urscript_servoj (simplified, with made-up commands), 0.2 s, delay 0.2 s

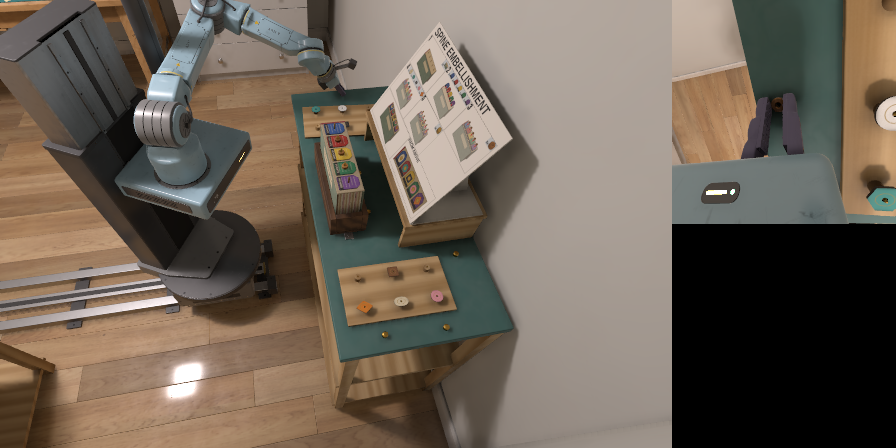R joints -103 76 -77 106 -64 -51 -26, 417 488 819, 51 27 -82, 47 -88 0, 14. Torso joints 458. Base. Camera 708 -609 1670, -14 54 -83, 95 30 4
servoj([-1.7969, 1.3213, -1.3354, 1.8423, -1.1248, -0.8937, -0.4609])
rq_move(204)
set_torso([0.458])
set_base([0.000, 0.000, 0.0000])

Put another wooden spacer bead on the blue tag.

servoj([-1.8059, 1.2565, -1.3986, 1.8803, -1.1767, -0.9445, -0.4590])
rq_move(220)
set_torso([0.459])
set_base([0.000, 0.000, -0.0004])
